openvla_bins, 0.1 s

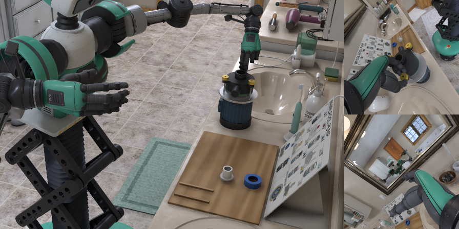R -143 -75 1077, 74 -28 61, 67 35 -65, 96, tips 15 -12 123, 21 106 124, 4 106 125, -13 107 122, -28 104 102. L 294 -197 2009, -2 86 52, 17 -51 85, 16, tips 15 -31 124, 25 -62 126, 7 -62 125, -10 -43 56, -22 -42 51. Base. Camera 1077, 4 -86 -51

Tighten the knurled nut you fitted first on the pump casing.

128 128 128 128 128 128 255 128 128 128 128 128 128 128 128 128 128 128 128 128 128 128 128 128 128 128 128 128 4 128 128 128 128 128 128 128 128 128 128 128 128 128 128 128 128 128 128
